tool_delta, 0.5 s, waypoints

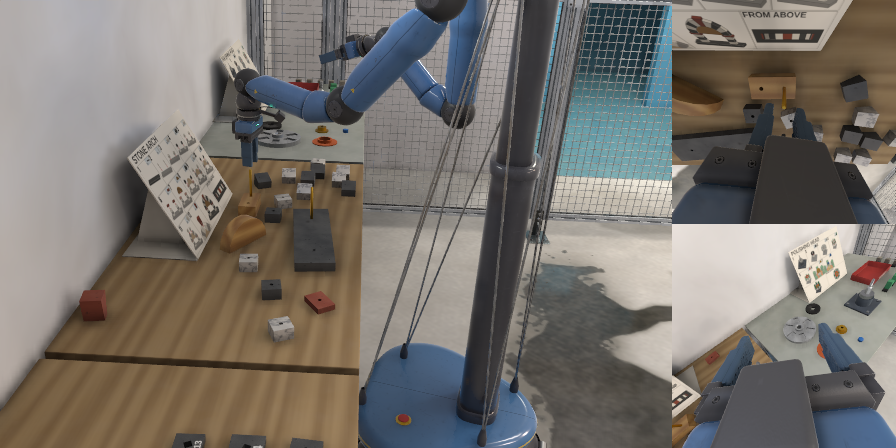R 6 429 2168, -72 37 59, 64 0 77, 94. L -226 649 1773, 0 100 0, 24 0 97, 30. Base. Camera 796, 1 43 90, 100 -3 0

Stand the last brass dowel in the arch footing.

R500500500 L501500554 B500500500
